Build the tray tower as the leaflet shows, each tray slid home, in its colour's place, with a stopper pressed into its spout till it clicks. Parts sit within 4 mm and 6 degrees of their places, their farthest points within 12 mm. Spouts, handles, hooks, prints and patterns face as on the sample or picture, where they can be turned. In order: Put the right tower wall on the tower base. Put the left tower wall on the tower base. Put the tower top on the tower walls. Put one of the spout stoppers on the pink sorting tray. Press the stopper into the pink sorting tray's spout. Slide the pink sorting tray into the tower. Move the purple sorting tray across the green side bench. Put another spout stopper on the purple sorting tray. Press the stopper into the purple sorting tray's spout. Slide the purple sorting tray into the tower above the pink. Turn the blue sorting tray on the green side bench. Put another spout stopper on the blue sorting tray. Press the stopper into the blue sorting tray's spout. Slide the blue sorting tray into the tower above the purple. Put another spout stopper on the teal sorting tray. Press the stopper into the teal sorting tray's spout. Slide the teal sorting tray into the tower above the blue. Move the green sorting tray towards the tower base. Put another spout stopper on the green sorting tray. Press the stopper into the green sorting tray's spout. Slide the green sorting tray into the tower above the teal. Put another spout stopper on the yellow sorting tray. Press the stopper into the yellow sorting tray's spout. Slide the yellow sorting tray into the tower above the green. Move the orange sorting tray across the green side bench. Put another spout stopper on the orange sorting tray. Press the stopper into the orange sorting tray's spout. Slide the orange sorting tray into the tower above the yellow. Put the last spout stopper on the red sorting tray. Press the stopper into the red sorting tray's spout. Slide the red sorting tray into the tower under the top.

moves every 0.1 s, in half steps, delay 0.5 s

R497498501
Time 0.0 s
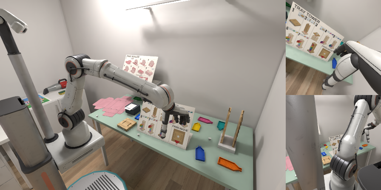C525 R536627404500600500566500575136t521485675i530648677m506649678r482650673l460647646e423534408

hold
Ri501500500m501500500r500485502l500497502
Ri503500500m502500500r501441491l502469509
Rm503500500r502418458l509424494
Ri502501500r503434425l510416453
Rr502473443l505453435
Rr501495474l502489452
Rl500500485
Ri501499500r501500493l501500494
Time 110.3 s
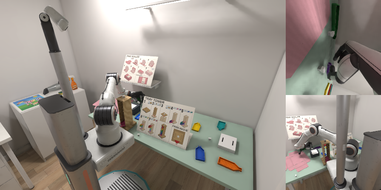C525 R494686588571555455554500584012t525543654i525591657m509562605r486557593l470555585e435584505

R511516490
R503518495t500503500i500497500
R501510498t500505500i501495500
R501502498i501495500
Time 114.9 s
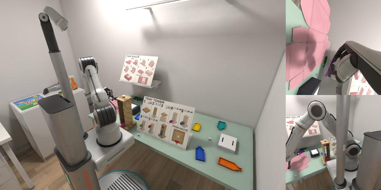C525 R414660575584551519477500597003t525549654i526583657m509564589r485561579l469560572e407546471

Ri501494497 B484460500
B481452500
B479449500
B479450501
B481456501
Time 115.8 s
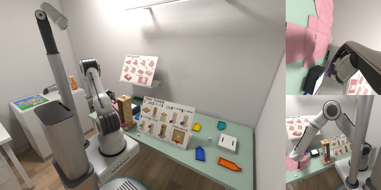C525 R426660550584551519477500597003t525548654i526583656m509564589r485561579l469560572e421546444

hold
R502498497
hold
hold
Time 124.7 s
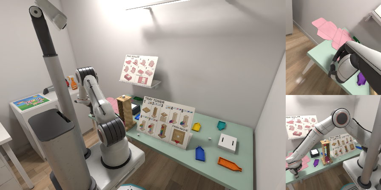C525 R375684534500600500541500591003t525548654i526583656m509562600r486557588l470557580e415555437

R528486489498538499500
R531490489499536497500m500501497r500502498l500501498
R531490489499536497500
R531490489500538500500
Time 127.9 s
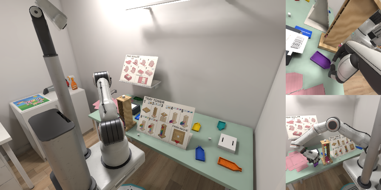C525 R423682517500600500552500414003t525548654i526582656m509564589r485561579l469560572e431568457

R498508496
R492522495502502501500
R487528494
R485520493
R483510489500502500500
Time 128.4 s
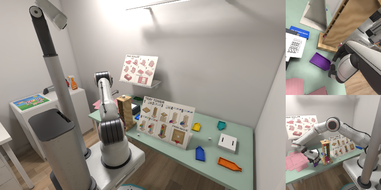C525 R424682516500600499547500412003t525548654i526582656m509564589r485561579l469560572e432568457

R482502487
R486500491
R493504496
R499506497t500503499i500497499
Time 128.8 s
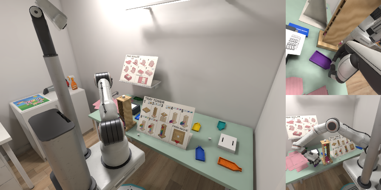C525 R422687516500600500546500411003t525548654i526582656m509564589r485561579l469560572e431570458

R501506498t500501500i500499500
R501504498t500499500i500501500
Rt500498500i500502500
Rt500497500i500502500
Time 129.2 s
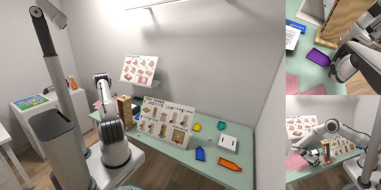C525 R419688514500600500545500411003t525548654i526582656m509564589r485561579l469560572e429571458

Rt500497500i500503500
Rm500500501r500500501l500500501
Rt500499500i499503500m500499507r500499502l500499502
Rm500497510r500497508l501497507
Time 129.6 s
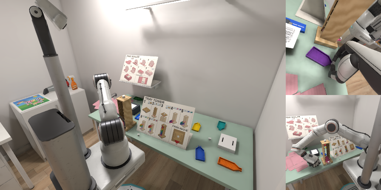C525 R419690514500600500545500411005t524547654i526583656m509564589r485561579l469560572e429572458

R501488498t500501500m500498511r500498505l501498505
R501474498501498498500m500500508r501496506l501498507
R498472499t500506501i500495500m500501507r500499508l501499507
R498482499500498500500l501499505
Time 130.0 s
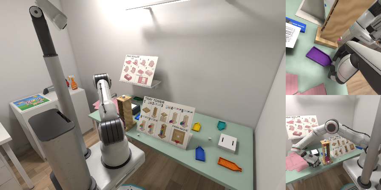C525 R419690514500600500545500411010t524544654i526587657m509564589r485561580l468560573e429572458

R501494498500498500500t500504500i501495500
Rt500503500i501495500r500500501
R499500497i501495500
R501502498t500503500i500495500
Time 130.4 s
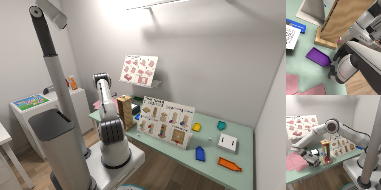C525 R419687514500600500546500411009t524545654i525589657m509561603r486556588l469556581e429570457

R501502498t500504500i500495500
R501504498t500504500i500495500
R501506498t500504500i501495500
R501512498t500504500
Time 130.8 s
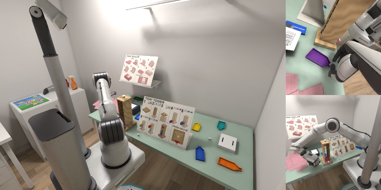C525 R418685514500600500547500412000t524551655i526582657m509562606r486557594l469556584e429569457

R501516498t500501500i500499500
R501522498t501508496i501492496m500500498r500500498l501500499
R499528497t503518489i503483489m500499495r500500496l501500496
R499532497t505528483i506474482r500500496
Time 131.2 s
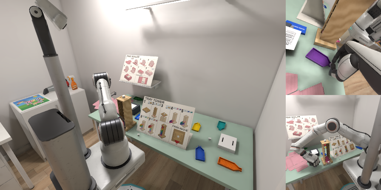C525 R418687514500600500547500412000t524555655i526576657m509562606r486557594l469556584e429570457

R502532497m500500495r500500496l501501496
R502532497m500500495r500500496l501501496
Ri505475485m500500496r500501496
Rm500500496r500501496l500501497
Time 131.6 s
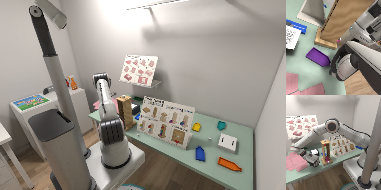C525 R418688514500600501546500411000t524557653i527573655m509562604r486557593l470556584e429571458

Rm500500496r500501496l500501497
R502520497t504524488i504478488m500500496r500501496l500501497
R502498497t503520490i503481490m500500496r500501497l500501497
R502488497500500500500t503517492i503484492m500500499r500500499l500500499
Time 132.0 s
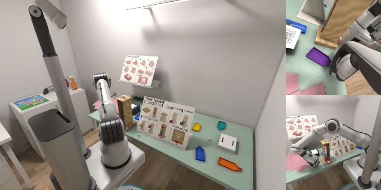C525 R418688514501600501546501411000t524558652i527573653m509561597r486557587l470557578e429571458

R501486498503502495500t501504496i500498497m500500505r499500504l501498503
R498488499505502492500t501489502i498513501m500499509r500499506l501498508
R498494499505500489500t500484503i497518502m500500506r500499510l500499506
R499498497505500489500t500486502m500500503l500499503
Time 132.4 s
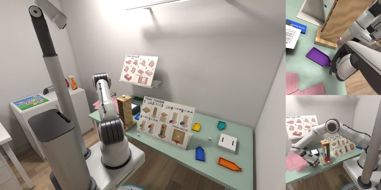C525 R418688514501600501546501411000t524558652i527572653m509561593r486558582l470558575e429571458

R499500497506500490500i499507501m499500503r499501505l500500502
R499504497506500490500m499501506r500500502l501500502
R501508498506500490500m500500503l501500503
R499514497504500493500m500501503r500500501
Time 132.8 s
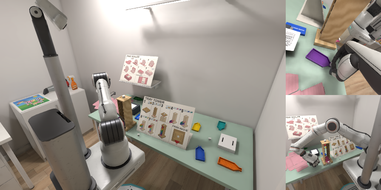C525 R418686515505600503546500411000t525552654i526580655m509561598r486557587l470556579e427570456

R498520496l500500502
R499522497
R501518498
R499510497500500500500t500505500i501495500
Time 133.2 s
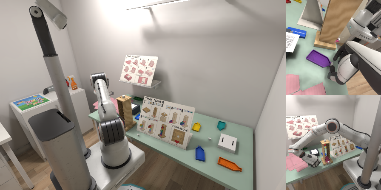C525 R418687515513599507546500411013t524542655i524591657m509561603r486557593l470556582e425570456

R499506497
Ri501495500
Rt500502500i500495500
Rt500502500i500495500
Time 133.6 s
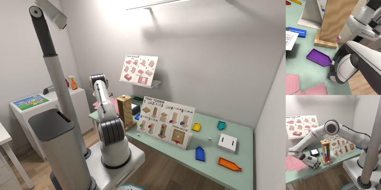C525 R418691515516598508546500411013t524542655i525591657m509562605r486557594l470556585e424573457

Rt500503500i500495500
Rt500501499i500497498r500500499l501500499
R501490498t501507496i502492495m500500496r500500496l501500497
R499472497t501512494i502488493l501500496
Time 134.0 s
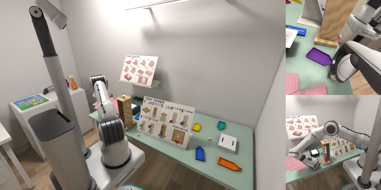C525 R418692515516598508546500411006t525547655i526586657m509562605r486557594l470556585e424574457

R488454485500496500500t501513494i502488493m500500495r500500496l501501496
R471440470500492500500t501514494i502486493m500500495r500500496l501501496
R459436456501488498500m500500496r500500496l501501497
R453434442500484496500m500500496r500501496l500501497
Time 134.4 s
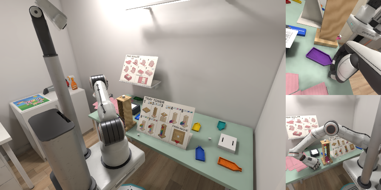C525 R418692515516598508546500411003t525547655i525583657m509562605r486557594l470556584e424573457

R455438429500484496500m500500496r500501496l500501497
R458444420499484497500i503486493m500500496r500501496l500501497
R471454411499486497500t502514494m500500496r500501496l500501497
R483466402499488497500
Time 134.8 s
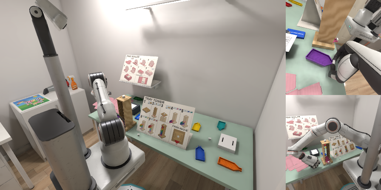C525 R414682511515598509550501413002t524549654i526582656m509562598r486557588l470557578e422564450

R502482400499488497500m500501497r499502498l500501498
R520496400498486499500
R541508408498486499500
R557520417498484499500m500501499r500502499
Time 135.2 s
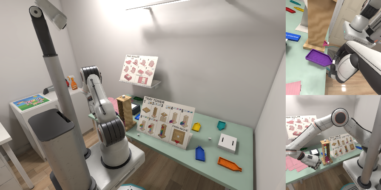C525 R405670497515598512559501419002t524549654i526582656m509562593r486558583l470558575e420554439

R569526432498482496500
R573528447498484496500
R562524468498490499500
R549518490498494499500
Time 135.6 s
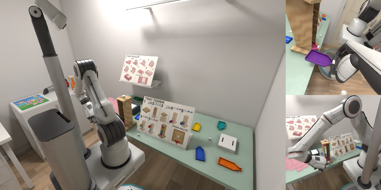C525 R406666474515598515569501427002t524549654i526582656m509563589r486560580l469560572e424539421

R531510503
hold
hold
R501498498
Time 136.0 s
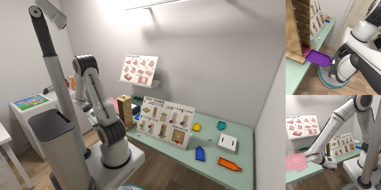C525 R420672460514597518577500436003t524549654i526582656m509564589r486561580l469560572e430534414

hold
R502500501500502500500
R503500502501506498500
R503502502500508496500
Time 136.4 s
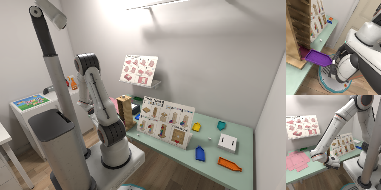C525 R426674460514597517578500438003t524549654i526582656m509564589r486561580l469560572e430534415

R503502502500508496500
R503500502501506498500
hold
hold
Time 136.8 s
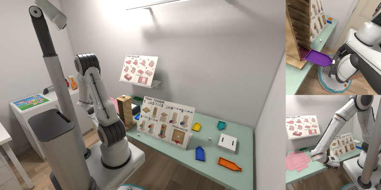C525 R426674461515597517578499437003t524549654i526582656m509564589r486561580l469560572e430534415

hold
R508500510500502500500
R514500518502504501500
R517500518
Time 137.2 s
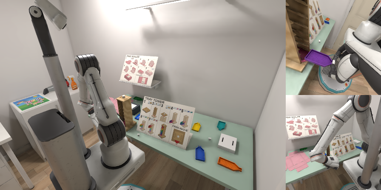C525 R426674461518597517574498433003t524549654i526582656m509564588r486561580l469560572e429536417

R515500514
R511500512
R510500511501500498500
hold
R504498500t503514495
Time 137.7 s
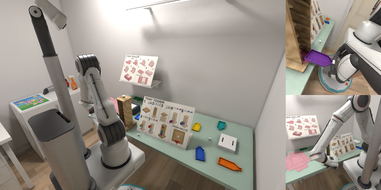C525 R428675464518597517573499432003t524549654i526582656m509564588r486561580l469560572e430536419

R503498499
hold
hold
hold
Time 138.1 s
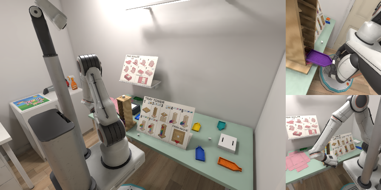C525 R430675466518597517573498432003t524549654i526582656m509564588r486561580l469560572e431536420

R513500513500498500500
R526502526
R535502538499498502500
R539502543
R533502537
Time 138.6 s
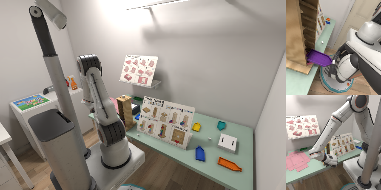C525 R430675467518597517573498432002t525549654i526582657m509564588r486561580l469560572e431536420

R526502530501500498500
R519500522
R515500514t502510496i501489495
R509500508t501503498i500496498
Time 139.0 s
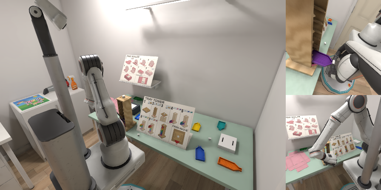C525 R436675473517597517574498433002t525549654i526582657m509564588r486561580l469560572e433537424

Rt500499500i500501500
Rt500499500
Rt500499500i500502500
Rt500498500i500502500
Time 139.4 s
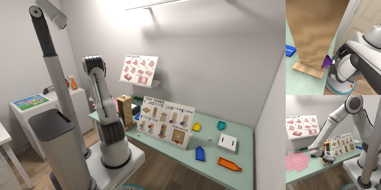C525 R441676480518597516574498433003t525549654i526582657m509564588r486561580l469560572e434539427

Rt501494500i500507499m500499503r500499502l500499502
Rt500494500i499506499m500499508r500500505
Rt500498500m500497510r500498505l501497507
Ri499500500m500499510r500495506l501498504
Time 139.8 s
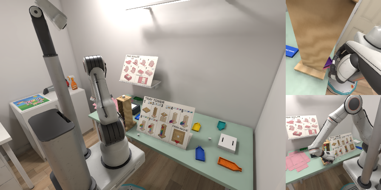C525 R442676480518597517574498433005t524547654i526584657m509564588r486561580l469560572e434539427

R495498492m500500508r500497506l501498507
R485496479t500502500m500501506r500499508l501499506
R475494465t500505500i501495500l501499505
R468490454
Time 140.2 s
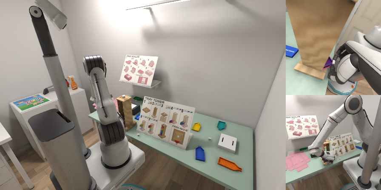C525 R442676480518597517574498433013t525542654i526590656m509563592r486560582l469559574e434539427

R472476447i500495500l500500501
R482456446t500502500
R505436451t500498500i500499500
R531420463t500502499i501496498m500500498r500500498l500501499
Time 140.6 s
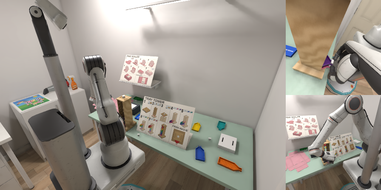C525 R439676477518597517574498433011t525544654i525590656m509562605r486557592l470555583e433538424

R550414473t500501500i500499500m499500500r499500500l501500500
R562416480t500504499i500496499m500500499r500500499l501500499
R571418485t500500501i500501501m500500501r500500501l500500501
R575422490498500499500t500500501
